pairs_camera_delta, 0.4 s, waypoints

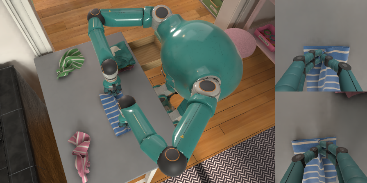R -131 6 1170, -2 49 87, 92 -34 21, 0, tips 0 -5 145, 12 4 147, -12 2 146. L -46 167 1081, -1 50 87, -91 35 -21, 0, tips 0 6 145, 12 -5 147, -12 -4 146. Base. Camera 1740, 2 -50 -87

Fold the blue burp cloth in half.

R: position x=+3 y=-1 z=+3 rotation rx=+0.1 ry=+0.0 rz=+0.0 thumb thumb_x=+0 thumb_y=-4 thumb_z=-2 index index_x=+0 index_y=+4 index_z=-3 middle middle_x=+0 middle_y=+7 middle_z=-1 | L: position x=+3 y=+0 z=+1 rotation rx=-0.1 ry=+0.0 rz=+0.0 grip=+1 thumb thumb_x=+0 thumb_y=+4 thumb_z=-2 index index_x=+0 index_y=-5 index_z=-3 middle middle_x=+0 middle_y=-5 middle_z=-2
